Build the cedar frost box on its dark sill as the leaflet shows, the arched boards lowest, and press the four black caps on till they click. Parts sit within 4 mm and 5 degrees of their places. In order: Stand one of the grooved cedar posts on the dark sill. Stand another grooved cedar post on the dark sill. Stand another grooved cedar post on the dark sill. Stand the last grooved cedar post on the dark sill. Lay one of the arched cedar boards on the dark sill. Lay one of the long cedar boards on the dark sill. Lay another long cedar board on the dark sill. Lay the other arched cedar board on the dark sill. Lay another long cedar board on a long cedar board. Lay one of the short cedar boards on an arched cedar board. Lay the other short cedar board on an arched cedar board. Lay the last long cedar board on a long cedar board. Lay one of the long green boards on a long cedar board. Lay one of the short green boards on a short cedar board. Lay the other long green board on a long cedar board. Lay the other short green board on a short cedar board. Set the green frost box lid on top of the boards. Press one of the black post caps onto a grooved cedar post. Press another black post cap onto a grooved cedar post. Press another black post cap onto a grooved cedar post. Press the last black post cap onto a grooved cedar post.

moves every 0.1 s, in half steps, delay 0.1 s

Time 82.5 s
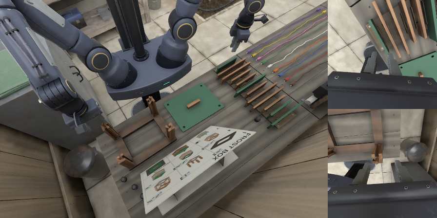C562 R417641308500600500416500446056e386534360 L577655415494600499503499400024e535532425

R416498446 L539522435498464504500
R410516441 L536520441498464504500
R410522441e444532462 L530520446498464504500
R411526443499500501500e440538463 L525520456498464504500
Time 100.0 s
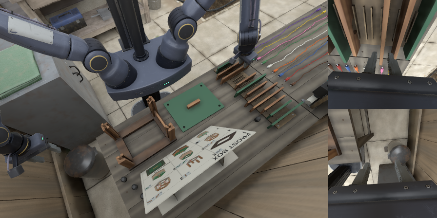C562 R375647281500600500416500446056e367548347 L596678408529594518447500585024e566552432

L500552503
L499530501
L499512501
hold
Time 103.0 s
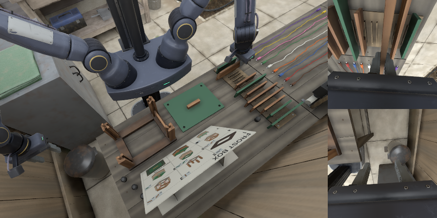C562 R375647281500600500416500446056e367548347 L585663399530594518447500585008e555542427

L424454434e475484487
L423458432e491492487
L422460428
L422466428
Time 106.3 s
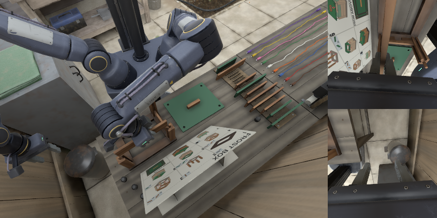C562 R374647281500600500416500446056e367548348 L475639299529594519446500584008e517574339

L504508502
L504510502
L503510503
L503510503
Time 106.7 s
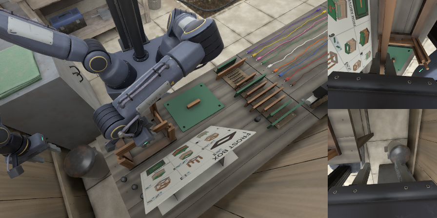C562 R374647281500600500416500446056e367548348 L476640298529594519446500584008e518574339

L501510501
L501510501
L500508503
L501508504
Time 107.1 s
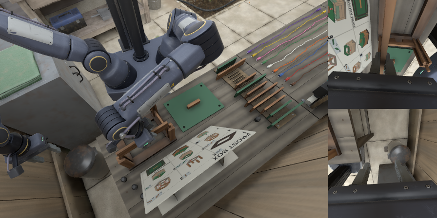C562 R374647281500600500416500446056e367548348 L476643298529594519446500584008e518575338

L501510504
L503510503
L501510501
L500510503
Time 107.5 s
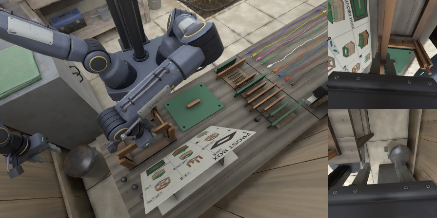C562 R374647281500600500416500446056e367548348 L476645299529594519446500584008e518576338

L500510503
L500508503
L501508501
L503508503
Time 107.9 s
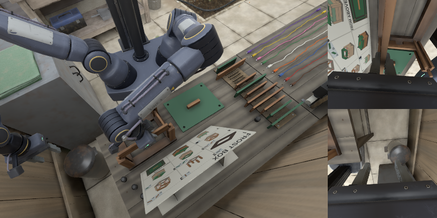C562 R374647281500600500416500446056e367548348 L476647298529594519446500584008e518577337

L501508504
L500506503
hold
hold
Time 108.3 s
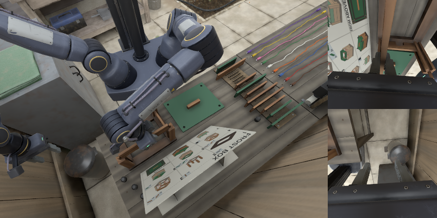C562 R374647281500600500416500446056e367548348 L476649299529594519446500584008e518577337

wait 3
L501498504
hold
L503498503
hold
hold
L501508504
L501520504e502516493
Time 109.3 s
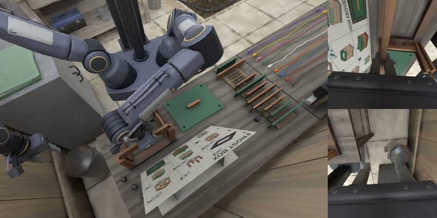C562 R374647281500600500416500446056e367548348 L476649299529594519446500584008e518577337

L500540503e501526489
L500554503e499530487
L500564503e498534486
L503564503
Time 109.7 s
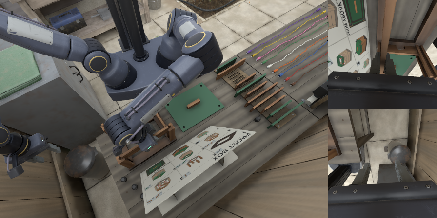C562 R374647281500600500416500446056e367548347 L476657299529594519446500584008e518582335

L503568503
L500566503
L500566503
L500562503
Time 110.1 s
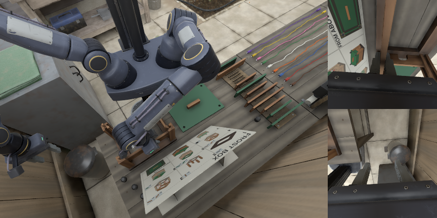C562 R374648281500600500416500446056e367548347 L476671299529594519446500584008e517589333

L500550503e495536491
L500536503
L500522503
L503512503
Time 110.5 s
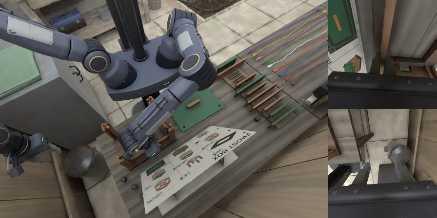C562 R374648281500600500416500446056e367548347 L476682299529594519446500584008e516595331

hold
L500500503
hold
hold
L500498503500500500515
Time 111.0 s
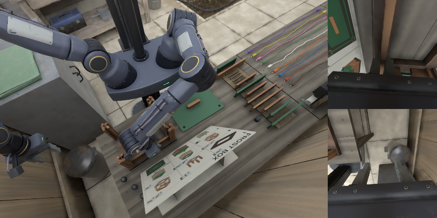C562 R374647281500600500416500446056e367548347 L476684299529594519446500584008e516596331

hold
hold
hold
hold
hold
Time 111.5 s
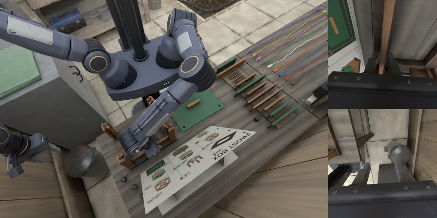C562 R374647281500600500416500446056e367548347 L476684299529594519446500584023e516596331

L501482501
L501460501
L501430501
L503406503
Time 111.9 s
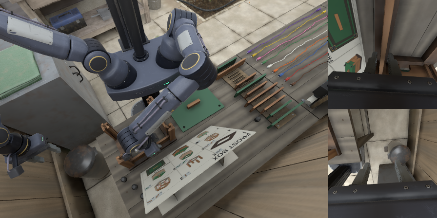C562 R374648281500600500416500446056e367548347 L476679299529594519446500584023e516594331

L506390500e512448516
L508386500
L521390503
L535390509
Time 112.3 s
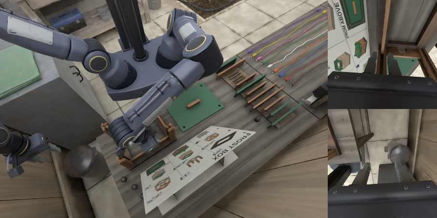C562 R374648281500600500416500446056e367548347 L477657298529594519446500584023e519583335

L554406521
L571418531e562452541
L587436540e575456548
L595452546e579460555
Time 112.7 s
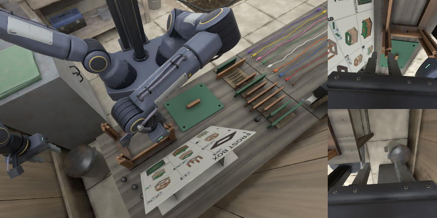C562 R374648281500600500416500446056e367548347 L489638302529594518446500584023e528571342

L601466552e580462562
L601476555e576468566
L603484555e571470573
L602492556e565474576
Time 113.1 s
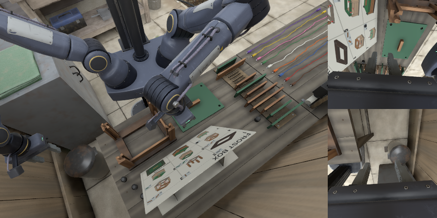C562 R374647281500600500416500446056e367548347 L510631312529594518446500584023e545562355

L603498558e562476581
L603502558e554478584
L602506556e545482583
L602510556e540484583
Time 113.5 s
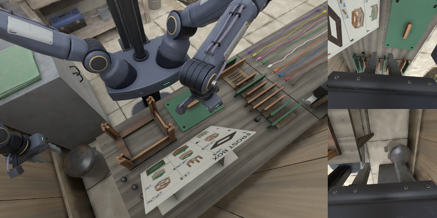C562 R374648281500600500416500446056e367548347 L531631324529594518446500584023e558557372

L603514558e532484584
L603516558e524486581
L600518558e519488577
L600520558e515490573
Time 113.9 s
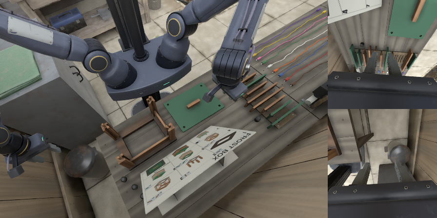C562 R374647281500600500416500446056e367548347 L553635335529594519446500584023e565554389

L599522556
L603524558
L599526556500500500500
L599528556
